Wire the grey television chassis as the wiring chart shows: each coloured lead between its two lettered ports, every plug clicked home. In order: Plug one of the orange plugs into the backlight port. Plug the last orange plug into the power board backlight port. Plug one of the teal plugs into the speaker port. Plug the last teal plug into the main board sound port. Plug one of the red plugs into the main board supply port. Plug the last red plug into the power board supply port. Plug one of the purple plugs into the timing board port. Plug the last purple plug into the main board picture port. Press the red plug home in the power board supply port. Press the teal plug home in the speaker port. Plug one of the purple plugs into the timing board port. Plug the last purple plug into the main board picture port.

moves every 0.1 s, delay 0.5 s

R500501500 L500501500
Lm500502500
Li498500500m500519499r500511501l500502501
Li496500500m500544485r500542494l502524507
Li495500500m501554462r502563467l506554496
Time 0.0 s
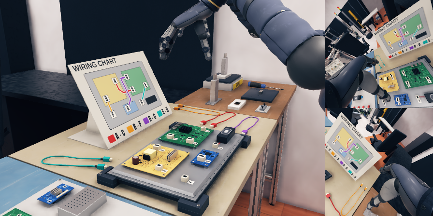C518 R531523563500600500404500528096t515488623i521606624m504606625r487607622l472604602e608519599 L515529453500600500596500472096t515512623i521394624m504394625r487393622l472396602e567525383

Lm502540457r503550448l507560468
Li498500500m502516470r502522458l505537455
Lm501504488l501510466
Lm500501494l500500486
Lt500499500i500501500m500500496r500499495l500499494
L501504507499503501500t500491501i500509501m500500497
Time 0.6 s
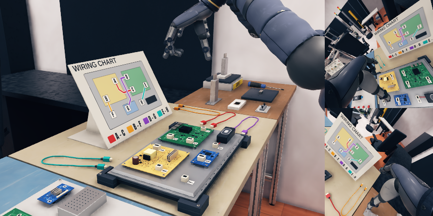C518 R531523563500600500404500528096t515488623i521606624m504606625r487607622l472604602e608519599 L515529453500600500596500472076t515512623i517395624m505448598r489451601l476439605e567525383

L501509519496507501500t500486501i500512501
L501514530494512502500t500485501i500515501
L502518538493515503500t500487500i500514500
L503520542492516504500t500487500i500513500
L503520543492517505500t500487500i500512500
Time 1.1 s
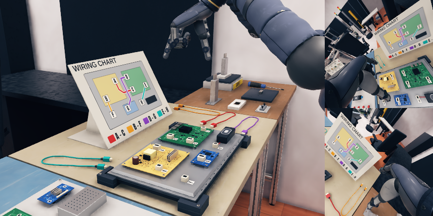C518 R531523563500600500404500528096t515488623i521606624m504606625r487607622l472604602e608519599 L515529453500600500596500472070t515511623i515396624m506456575r490460568l478461561e567525383

L503519542493517505500t500488500i500512500
L503520541493517506500t500490500i500512500e489500525
L502520541493517506500t500491500i500505500
L503519542494517507500t500493500i500504500
L503520542495517507500t500497500i500503500
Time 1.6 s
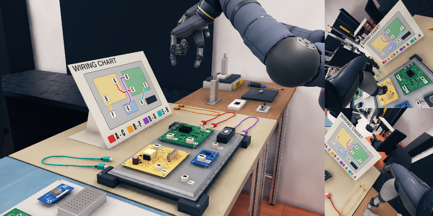C518 R531523563500600500404500528096t515488623i521606624m504606625r487607622l472604602e608519599 L515537471493599488586500449036t515489624i515419625m506456575r490460566l478461560e560526393

L503520541495517507500t500498499i500504499
L503520540495516508500t501488497i501513497m500500497r500500498l501500498
L503519540496516508500t500495499i500504499m500500499r500500499l500500499
L503520540496517508500t501490498i501509498m500500498r500499498l500500498e496504525
L503520540497517509500t499506502i499493502m500500502r500500501l500500501e497504525
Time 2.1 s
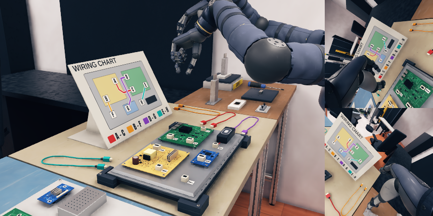C518 R531523563500600500404500528096t515488623i521606624m504606625r487607622l472604602e608519599 L516547493477595480565500424016t515474625i516431625m506457575r490460566l478461560e554527407

L504520540498517509500e498506522
L504520539498517509500
L503520539499517509500
L503521539499517509500
L502522538500517509500
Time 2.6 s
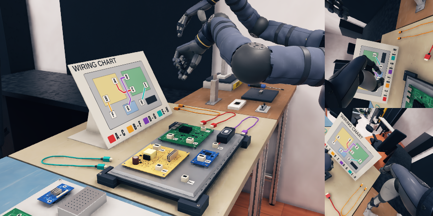C518 R531523563500600500404500528096t515488623i521606624m504606625r487607622l472604602e608519599 L517557515457589482538499408001t516465622i516442623m506457573r490460565l478461558e550531422

L502523538500517509500
L502525536501517509500
L502527534502517509500
L502530532502517509500
L502531531503517509500e504513516
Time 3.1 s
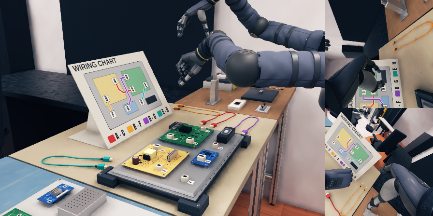C518 R531523563500600500404500528096t515488623i521606624m504606625r487607622l472604602e608519598 L518568538439579495508499400013t515473625i515434625m506457575r490460566l479461559e550536435

L501533530503517509500e505512516
L501533530504517509500
L501529526504514507500
L500522519503509504500
L499513511501505502500
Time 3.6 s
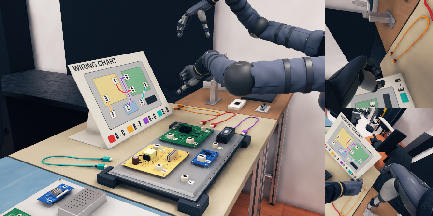C518 R531523563500600500404500528096t515488623i521606624m504606625r487607622l472604602e608519598 L518581558429568517476500403013t515473625i515434625m506457575r490460566l479461559e551545446

L500506504
hold
hold
hold
hold
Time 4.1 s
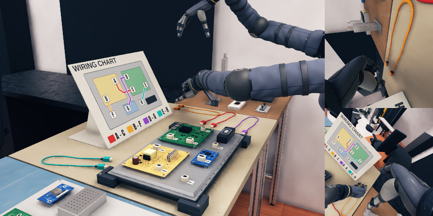C518 R531523563500600500404500528096t515488623i521606624m504606625r487607622l472604602e608519599 L519595572428558538454500411013t515473625i515434625m506456575r490460566l479461559e555552456

L500502500
hold
L501502500
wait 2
L500502500
L498507500
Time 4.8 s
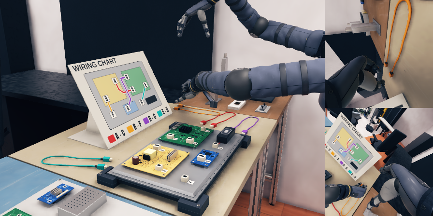C518 R531523563500600500404500528096t515488623i521606624m504606625r487607622l472604602e608519599 L518596572428557538453500412013t515473625i515434625m506457575r490460566l479461559e555552457

L497512501
L497517502501500500500
L497519501
L498517500
L500512500
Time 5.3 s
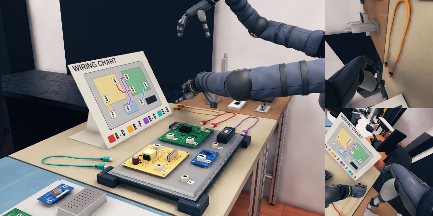C518 R531523563500600500404500528096t515488623i521606624m504606625r487607622l472604602e608519599 L518596573428557538453500412013t515473625i515434625m506457575r490460566l478461559e555552457

L501507500
hold
hold
Lt501494500i500504500
Lt501493500i500505500
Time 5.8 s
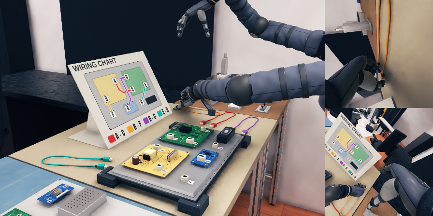C518 R531523563500600500404500528096t515488623i521606624m504606625r487607622l472604602e608519599 L517604573428557539453500412013t515473625i515434625m506457575r490460566l479461559e557556459

Li501506500
Lt501494500i501506500
Lt501494500i501506500
Lt500495500i501507500
Lt501495498i501507498
Lt502486495i503515494m500500497r500499498l500500498
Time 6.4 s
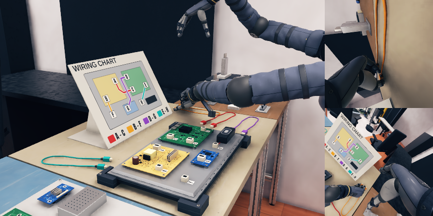C518 R531523563500600500404500528096t515488623i521606624m504606625r487607622l472604602e608519599 L517605573428557539453500412008t514469625i515436626m506457575r490460566l478461559e557557459

Lt502478490i504523489r500500497l501500497
Lt503476490i505525489m500500497r500500497
Lm500500497r500500497l501499497
Li503525489m500500497r500500497
R500501500 Lt504479492i504523491m500500497r500500497l500500498
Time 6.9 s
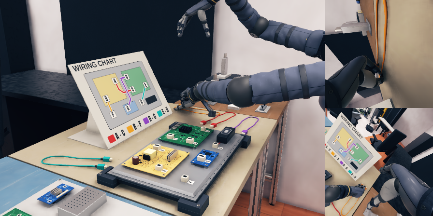C518 R531523563500600500404500528096t515488623i521606624m504606625r487607622l472604602e608519599 L517605573428557539453501412001t515464625i515440627m506457575r490460566l479461559e557557459

Lt504477490i505525489m500500497r500500497l500500498
Lm500500497l500499498
Lm500500497r500499497l500499498
Lt506477490m500500497l500499498
L499498499
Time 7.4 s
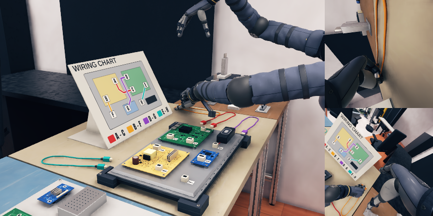C518 R531523563500600500404500528096t515488623i521606624m504606625r487607622l472604602e608519599 L517605573428557539453501412000t514462624i516441626m506456570r490460562l479460555e557557459

L499485498499499499500m500499498r500499499l500499499
L499472493499497497500t505481493i504520492m500499498
L499466480497493494500t503483494i503518493r499499499
L498466468495489490500t502489497i501512496r499499499
L498468462495487489500t502488496i501514495
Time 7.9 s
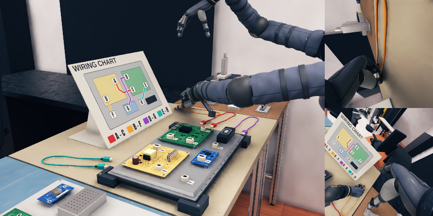C518 R531523563500600500404500528096t515488623i521606624m504606625r487607622l472604602e608519599 L517605573428557539453501412000t514463624i516441626m506456565r490459557l478459552e557557459

L498472460496486488500t503484494i503516494r500499499
L497475458496486487500t503481493i503518493
L497477457496487487500t503479492i504521492r500499500e495478469
L497480455497487487500t502477491i504523490e497481467
L497485454498486487500t503476490i503525489e498484467
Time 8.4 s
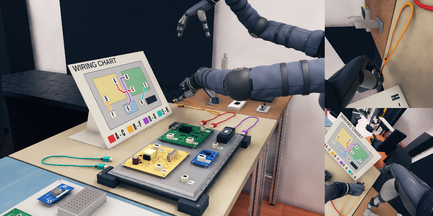C518 R531523563500600500404500528096t515488623i521606624m504606625r487607622l472604602e608519599 L517592565430565529462500408000t515464624i516441626m506455562r490458556l478458551e553549451

L497491452499486487500i500525488
L497496451499487487500t506477490
L496496451500487487500t507477490i504525489
L497499450500486487500
L497499450501486487500e508495462
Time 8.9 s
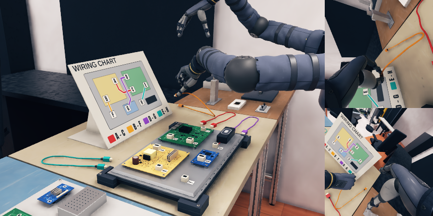C518 R531523563500600500404500528096t515488623i521606624m504606625r487607622l472604602e608519599 L516578541442581509486500401000t515463624i521441626m506455562r490457556l478458551e550540435

L496500450501487487500
L496500450502487487500t501477490i505524489
L497501450503487488500t500481493i504520492
L496501450503487488500t499487496i503515495
L497500450504487488500t499490497i502512496r500500499
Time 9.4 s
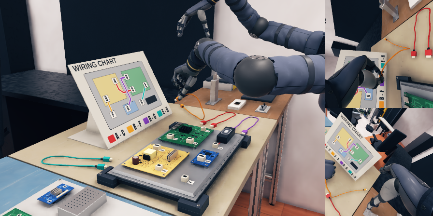C518 R531523563500600500404500528096t515488623i521606624m504606625r487607622l472604602e608520598 L515576514462592496511501401000t517463624i516441626m506455562r490457556l478458551e552537414

L497500449505487488500t500488496e521499465
L497500449505487489500t501488496e523498466
L496501449506487489500e525499467
L497501449507487489500
L497501449507487489500
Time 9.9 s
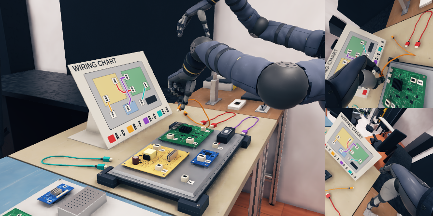C518 R531523563500600500404500528096t515488623i521606624m504606625r487607622l472604602e608519599 L514575487485599495535500406000t517463624i518441626m506455562r490457556l478458551e559538394

L497501449507487490500
L497501449508487491500
L497501448508487491500
L498501448509487491500
L498502449509487491500
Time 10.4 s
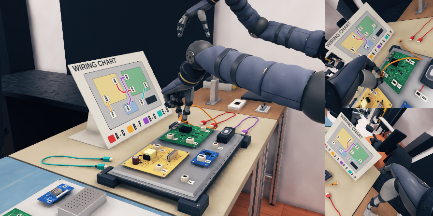C518 R531523563500600500404500528096t515488623i521606624m504606625r487607622l472604602e608519598 L513575460506600505557501418001t516464624i516441626m506455562r490457556l478458551e572538375

L498504449509487492500
L498509450510487493500
L499520457511487494500
L500529467509488494500
L500530480505492496500t500488496
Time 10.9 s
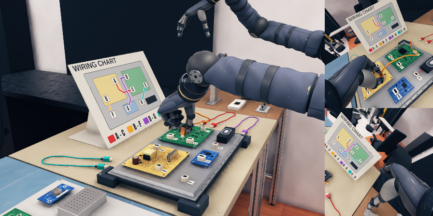C518 R531523563500600500404500528096t515488623i521606624m504606625r487607622l472604602e608519598 L513575432520595524576500435001t516464624i516441626m506455562r490457556l478458551e587539363

L500523492502497499500
L500513499501499500500
hold
hold
hold
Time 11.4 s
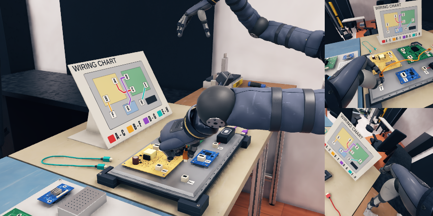C518 R531523563500600500404500528096t515488623i521606624m504606625r487607622l472604602e608519598 L512582409524585546589500455001t516464624i516441626m506455562r490457555l478458551e598539357

hold
hold
L500500500
hold
hold
hold
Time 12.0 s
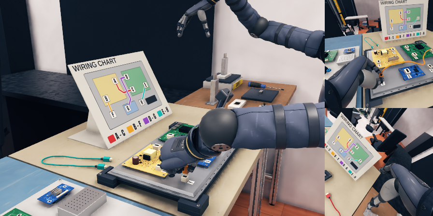C518 R531523563500600500404500528096t515488623i521606624m504606625r487607622l472604602e608519598 L512588407523584549591500458001t515464624i516441626m506455562r490457555l478458551e599539357

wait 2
L500502501502501500500
L499503502505502500500
L499504502506502499500
L499504501505502499500
L499504501
L500504501501501500500
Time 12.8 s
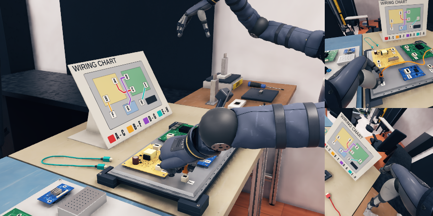C518 R531523563500600500404500528096t515488623i521606624m504606625r487607622l472604602e608519598 L512588407523584549591500458001t515464624i516441626m506455562r490457555l478458551e599539357

L501504500
L501504500t502488496i502513495
L500504499t502490497i501511496
L500505499t502489497i501512496
L500506500t502486495i502515494
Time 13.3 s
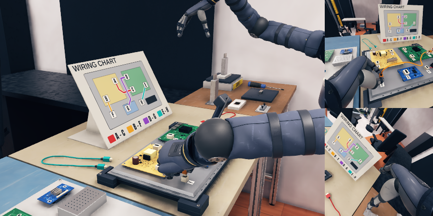C518 R531523563500600500404500528096t515488623i521606624m504606625r487607622l472604602e608519598 L511589408525580555589503455001t515464624i516441626m506455562r490457555l478458551e597541357

L501507500t502483494i503517494e500496499
L501507500t501481492i503519492
Lt501479491i504522491
Lt501477490i505524489
hold
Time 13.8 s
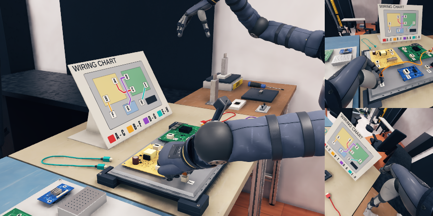C518 R531523563500600500404500528096t515488623i521606624m504606625r487607622l472604602e608519598 L511590408525580555589503454000t516463624i516442625m506455562r490457555l478458551e597541358

hold
L500506500500502500500
L500507500500504500500
L500508500500504500500
L501509500500504500500
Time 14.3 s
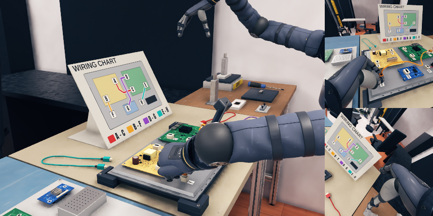C518 R531523563500600500404500528096t515488623i521606624m504606625r487607622l472604602e608519599 L511590408525579555589503454000t517463624i516441625m506455562r490457555l478458551e596540358

L501511500
L501512500t499477490
L501513500
L501514500
L501514500
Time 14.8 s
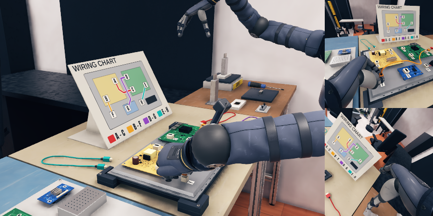C518 R531523563500600500404500528096t515488623i521606624m504606625r487607622l472604602e608519599 L511591408527579555587505451000t518463624i516442625m506455562r490457555l478458551e595541358

L501511500t501477490
L501507500
L501503500
L501500500
L501499500
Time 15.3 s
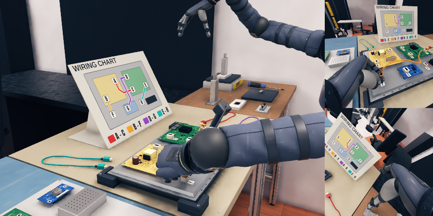C518 R532523563500600500404500528096t515488623i521606624m504606625r487607622l472604602e608519599 L511592408527579555586505450000t518463624i516441625m506455562r490457555l478458551e594542359

L501501500
L501503500t500483494i503517494
Lt500489497i502511497
L501503500500500500500t500488496i502513496
Lt501485495i503516494
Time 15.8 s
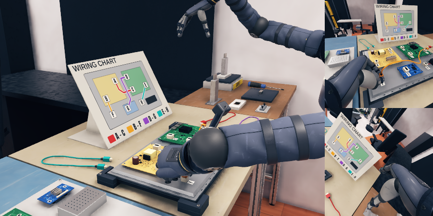C518 R531523563500600500404500528096t515488623i521606624m504606625r487607622l472604602e608519599 L511592408528579554586504449000t517463624i516442625m506455562r490457555l478458551e594541359

Lt501482494i503518493
L500501500t501480493i503521492
Lt501480492i503520492
hold
hold
Lt501483494i503517494
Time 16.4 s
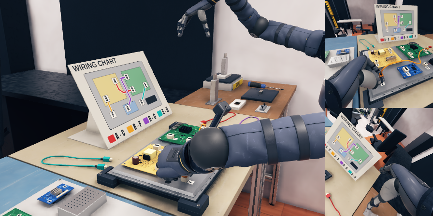C518 R531523563500600500404500528096t515488623i521606624m504606625r487607622l472604602e608519599 L511592408528579554586505449000t517463624i516441626m506455562r490457555l478458551e595541359

L500502500t500493498i501507498
L501503500t500501500i500499500
Lt500502500i500498500
Lt500503500i500497500
Lt500504500i500497500
Lt499508500i499493499m500501504r500502504l500501503
L500501500i500496500r500501503
Li500498500m500501507r500502506l501502506
Lt499502500r500501504l500501503
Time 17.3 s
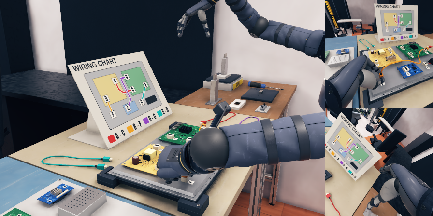C518 R531523563500600500404500528096t515488623i521606624m504606625r487607622l472604602e608519599 L512592408528579554586504449003t517465625i516438626m506455562r490457555l478458551e595541359

Ll500500503
Lm500500502r500500502l500500502
Lm500500502r500500502
Lm500500502r500500502
Lm500500502r500500502l501500501
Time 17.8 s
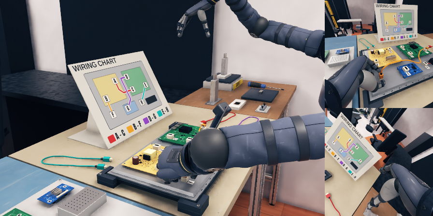C518 R531523563500600500404500528096t515488623i521606624m504606625r487607622l472604602e608519599 L512592408528579554586504449013t516473625i515433626m507457568r490459561l478460556e595541359

L500500500m500500502r500500502
L500499500m500500502
L498490496l500501501
L496477493
L498466500
L503460513499499501500
L508465529498498501500
L513476542497498501500
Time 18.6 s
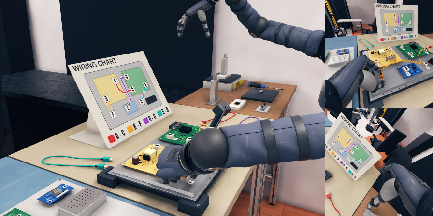C518 R531523563500600500404500528096t515488623i521606624m504606625r487607622l472604602e608519599 L512592408528579554586504449014t515474625i515433626m507457573r490460566l479460559e595541359

L515488548497498501500
L515495551498498501500
L515500551498498501500
L516502551498498501500
L516503552498498501500
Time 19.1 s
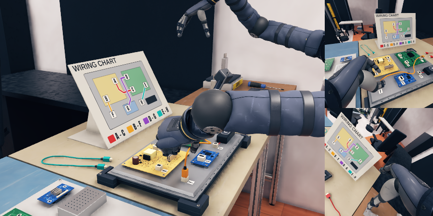C518 R531523563500600500404500528096t515488623i521606624m504606625r487607622l472604602e608519599 L512575412526580553587504451014t515474625i515433626m507457574r490460566l478461560e597538357

L516503552498498501500e482499508
L516504551497498501500
L516505551497498501500
L516510550498497501500
L515513549498497501500
